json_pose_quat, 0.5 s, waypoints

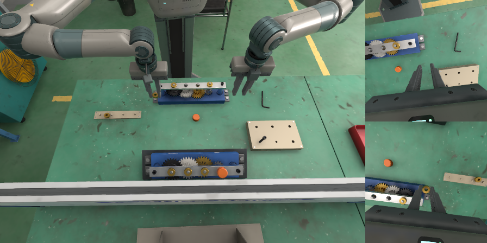R 482 -171 115, 0 0 -100, -17 -99 0, 25. L 560 164 154, -1 0 -100, 16 99 -1, 28. Base. Camera 933 -126 736, -44 7 -90, 18 98 -1
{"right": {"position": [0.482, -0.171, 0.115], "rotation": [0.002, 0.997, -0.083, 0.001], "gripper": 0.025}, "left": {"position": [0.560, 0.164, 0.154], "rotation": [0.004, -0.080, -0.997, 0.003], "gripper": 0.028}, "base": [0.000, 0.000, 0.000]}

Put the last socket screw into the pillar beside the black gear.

{"right": {"position": [0.457, -0.013, 0.143], "rotation": [0.000, 0.997, -0.083, 0.000], "gripper": 0.001}, "left": {"position": [0.708, 0.216, 0.133], "rotation": [-0.001, -0.081, -0.997, 0.001]}}
